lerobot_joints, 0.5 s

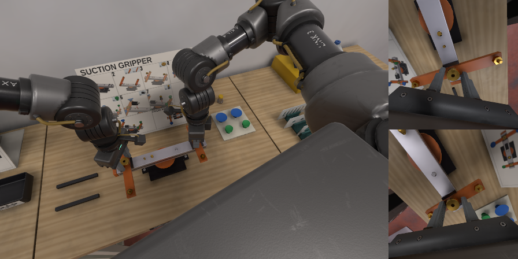R joints 92 31 -113 126 -71 -11 123, 401 -212 975, 0 0 -100, 86 -51 0, 38. L joints 103 -2 -127 104 -51 4 -118, 446 34 976, 0 0 -100, -75 67 0, 38. Torso joints 853. Base. Head -30 56. Camera 112 -36 1537, 48 -28 -83, -50 -86 0
{"right_j1.pos": 92.1, "right_j2.pos": 31.2, "right_j3.pos": -112.6, "right_j4.pos": 125.6, "right_j5.pos": -71.2, "right_j6.pos": -10.7, "right_j7.pos": 122.7, "right_grip.pos": 35, "left_j1.pos": 103.1, "left_j2.pos": -2.4, "left_j3.pos": -127.0, "left_j4.pos": 104.0, "left_j5.pos": -50.8, "left_j6.pos": 4.4, "left_j7.pos": -118.1, "left_grip.pos": 35, "t1.pos": 853.1, "forward.pos": 0.0, "left.pos": 0.0, "turn_left.pos": 0.0, "pan.pos": -30.2, "tilt.pos": 56.0}

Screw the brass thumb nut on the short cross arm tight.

{"right_j1.pos": 93.3, "right_j2.pos": 30.9, "right_j3.pos": -114.3, "right_j4.pos": 126.2, "right_j5.pos": -69.8, "right_j6.pos": -11.0, "right_j7.pos": 60.8, "right_grip.pos": 35, "left_j1.pos": 98.5, "left_j2.pos": 0.6, "left_j3.pos": -119.8, "left_j4.pos": 103.1, "left_j5.pos": -59.2, "left_j6.pos": 2.1, "left_j7.pos": -58.4, "left_grip.pos": 35, "t1.pos": 852.5, "forward.pos": -0.1, "left.pos": 0.0, "turn_left.pos": 0.0, "pan.pos": -30.1, "tilt.pos": 55.9}
